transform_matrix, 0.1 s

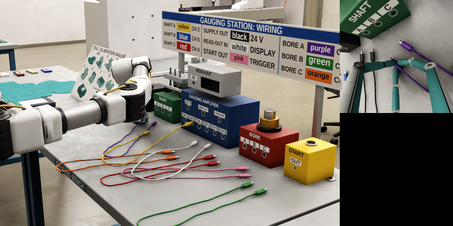R 670 368 866, 37 43 -82, -55 -61 -57, 11, tips 0 -11 198, 10 4 199, -12 5 199. Base. Camera 43 -1383 1447, 38 88 -28, 92 -40 -1
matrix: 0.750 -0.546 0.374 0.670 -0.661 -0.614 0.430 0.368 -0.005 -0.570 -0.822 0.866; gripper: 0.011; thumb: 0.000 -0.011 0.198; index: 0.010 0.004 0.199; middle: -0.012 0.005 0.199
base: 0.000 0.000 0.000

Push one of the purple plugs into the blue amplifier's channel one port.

matrix: 0.751 -0.546 0.372 0.669 -0.661 -0.616 0.429 0.369 -0.004 -0.568 -0.823 0.892; gripper: 0.000; thumb: 0.000 -0.006 0.197; index: 0.000 0.000 0.195; middle: 0.000 0.000 0.195
